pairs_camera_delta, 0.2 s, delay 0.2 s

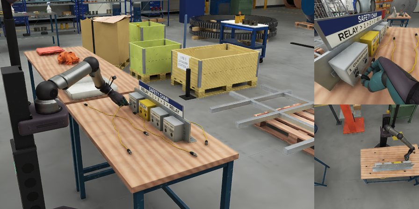R -224 -5 2397, 49 58 65, 62 29 -73, 3, tips 15 35 124, 16 60 125, 7 45 63, -10 43 56, -22 42 51. Base. Camera 915, 0 -93 -37

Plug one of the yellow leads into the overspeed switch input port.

position x=+7 y=-2 z=+6 rotation rx=+0.1 ry=+0.0 rz=-0.1 grip=-3 thumb thumb_x=+4 thumb_y=+24 thumb_z=-10 index index_x=+5 index_y=-25 index_z=-11 middle middle_x=+0 middle_y=+0 middle_z=+0 ring ring_x=+0 ring_y=+0 ring_z=+0 little little_x=+1 little_y=-1 little_z=+1 | base forward=+0 left=+0 turn_left=+0.0
